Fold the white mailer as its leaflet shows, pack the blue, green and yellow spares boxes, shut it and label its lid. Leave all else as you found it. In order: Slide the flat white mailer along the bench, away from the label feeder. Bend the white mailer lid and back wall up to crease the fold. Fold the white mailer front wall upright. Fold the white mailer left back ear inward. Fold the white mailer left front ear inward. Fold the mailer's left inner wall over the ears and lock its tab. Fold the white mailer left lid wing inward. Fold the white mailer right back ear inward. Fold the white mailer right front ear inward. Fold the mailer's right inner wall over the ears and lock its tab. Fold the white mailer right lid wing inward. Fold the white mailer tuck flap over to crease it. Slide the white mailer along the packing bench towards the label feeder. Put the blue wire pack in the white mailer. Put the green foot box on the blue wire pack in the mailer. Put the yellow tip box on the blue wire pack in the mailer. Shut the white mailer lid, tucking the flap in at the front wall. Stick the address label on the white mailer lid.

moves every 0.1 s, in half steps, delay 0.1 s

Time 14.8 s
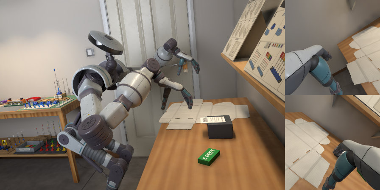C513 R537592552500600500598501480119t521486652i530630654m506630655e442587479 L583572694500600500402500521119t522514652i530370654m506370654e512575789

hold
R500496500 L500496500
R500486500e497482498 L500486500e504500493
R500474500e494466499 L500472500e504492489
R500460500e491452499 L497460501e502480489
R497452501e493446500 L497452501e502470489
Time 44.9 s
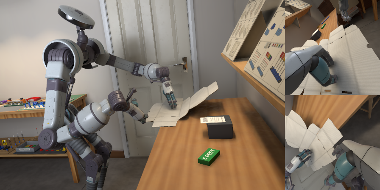C513 R481600593515508599543589486097t521500654i530617655m506618655e353618557 L540618648516599501486501599044t521473652i529409653m506408654e486563778

R465560593502500501500 Lm500499500
R489566591
R515566574e497520556 Lt500501501
R537556552
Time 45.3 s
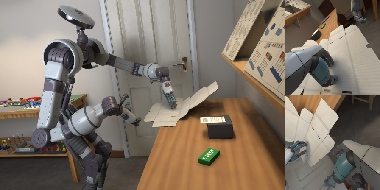C513 R474612611515507599543589487099t521499654i530618655m506618655e345621570 L540618648516599501486501599046t521475652i529408653m506407654e486563778

R557532529
R566504518497502501500 Lt500502500
R553470517490508501500 Li501499501
R532446528486512501500
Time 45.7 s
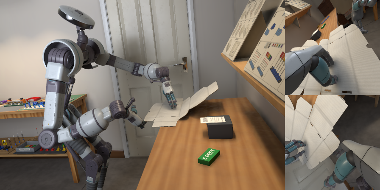C513 R485616617516507598543590487099t521499654i530618655m506618655e356624572 L540618648516599501486501599046t521475653i529409653m506407654e486563778

R524434535481516501500
R528436539479518500500e555512516
R539442541479516500500i501497501e571514521
R549450540479514500500i502495502
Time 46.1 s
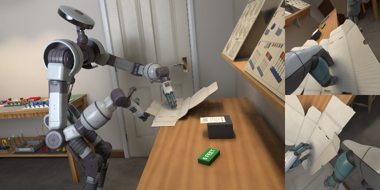C513 R490605623528520594539587470101t521499654i528622653m506618655e366626575 L540618648516599502486501599047t521477653i529412653m506407654e486563778

R559460539481514501500i503494502
R565470540481516501500i503494501
R562478536479512500500
R551484527478508499500i502498500
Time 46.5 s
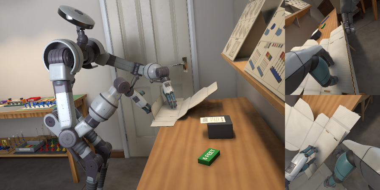C513 R501598631538532587533583455098t521498654i529615655m506618655e385628580 L540618648516599502486501599047t521477653i529412653m506407654e486563778

R528484512473500494500i503500500
R506480501467492490500i503502500
R493476496463488488500
R490476494463486488500i503505500
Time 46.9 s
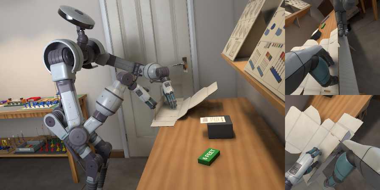C513 R505594633539547579536571440096t521498654i530613655m506618655e395626575 L540618649516599502486501599047t521476653i529411653m506407654e486563778

R491482495467488490500
R493488496473490491500i500506499
R498492496484492495500i498501500
R501498498494496499500i498500500
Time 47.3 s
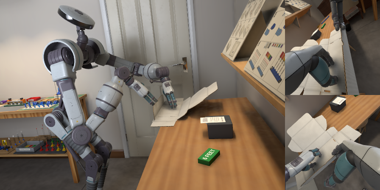C513 R502591632538560570545554429099t521498654i532619655m506616655e400623568 L540618648516599502486501599047t521476653i529411653m506407654e486563778

Rm500503500
Rm500501500
R503504499
hold
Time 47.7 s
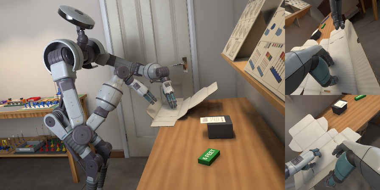C513 R502591631537561570546553429099t521498654i530618655m506618655e400623568 L540618648516599502486501599047t521476653i529411653m506407654e486563778

R504504498498498499500
R504504498491490495500
R505506496483482493500e500482456
R505510491480476491500
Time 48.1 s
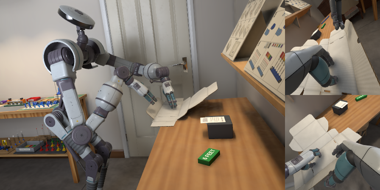C513 R502592631535563569551549429099t521498654i530618655m506618655e400621564 L540618648516599501486501599047t521476653i529411653m506407654e486563778

R508510491478474490500
R505512491477472489500
R506510494475472488500
R504512493477472489500
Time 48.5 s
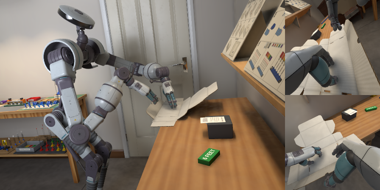C513 R503594629528572564567533433099t521498654i530618655m506618655e400616553 L540618648516599502486501599047t521476653i529411653m506407654e486563778

R506510494478472487500e497472445
R504510493478472487500e497470445
R505510491478474487500e499470451
R506512494477474489500
